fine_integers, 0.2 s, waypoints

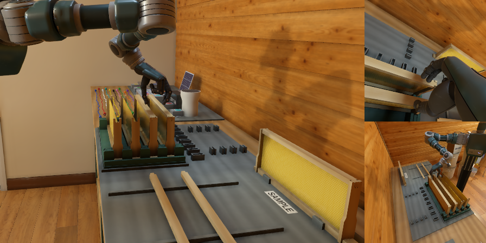R 470 -260 1080, 1 -4 -100, 60 -80 4, 46, tips 15 16 125, 24 77 125, 7 77 126, -10 40 66, -21 39 59. Base. Camera -441 -1057 1323, 78 58 -25, 60 -80 3
46999,-25975,108027,29432,9788,-42,4637,1483,1596,12460,2371,7737,12511,660,7729,12556,-972,3998,6605,-2145,3910,5918,0,0,0

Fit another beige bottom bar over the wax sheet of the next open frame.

47014,-26067,107961,29432,9792,-43,4591,1489,1604,12463,2399,7667,12510,656,7728,12560,-981,4015,6552,-2111,3848,5837,-782,419,-1170
